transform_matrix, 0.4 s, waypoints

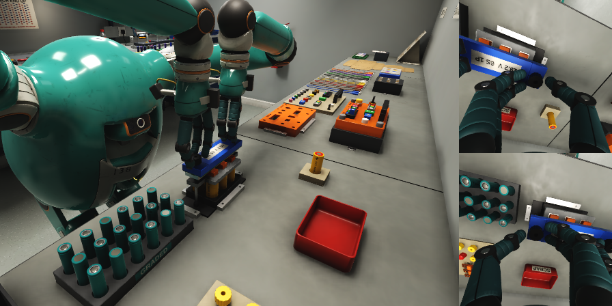R 393 -61 129, 0 1 -100, -26 97 1, 30, tips 0 -24 145, 12 23 147, -12 23 146. L 392 78 128, 0 0 -100, -30 95 0, 30, tips 0 24 146, 12 -23 146, -12 -23 146. Base. Camera 680 -427 383, -44 76 -47, 86 52 4
right matrix: -0.966 -0.257 0.003 0.393 -0.257 0.966 0.007 -0.061 -0.005 0.006 -1.000 0.129; gripper: 0.030; thumb: 0.000 -0.024 0.145; index: 0.012 0.023 0.147; middle: -0.012 0.023 0.146
left matrix: -0.955 -0.297 0.004 0.392 -0.297 0.955 -0.001 0.078 -0.003 -0.002 -1.000 0.128; gripper: 0.030; thumb: 0.000 0.024 0.146; index: 0.012 -0.023 0.146; middle: -0.012 -0.023 0.146
base: 0.000 0.000 0.000

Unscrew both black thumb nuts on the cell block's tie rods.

right matrix: -0.964 -0.265 0.003 0.393 -0.265 0.964 0.007 -0.061 -0.005 0.006 -1.000 0.129; gripper: 0.021; thumb: 0.000 -0.020 0.145; index: 0.012 0.018 0.147; middle: -0.012 0.018 0.146
left matrix: -0.952 -0.305 0.004 0.392 -0.305 0.952 -0.001 0.078 -0.003 -0.002 -1.000 0.128; gripper: 0.020; thumb: 0.000 0.019 0.146; index: 0.012 -0.019 0.146; middle: -0.012 -0.018 0.146
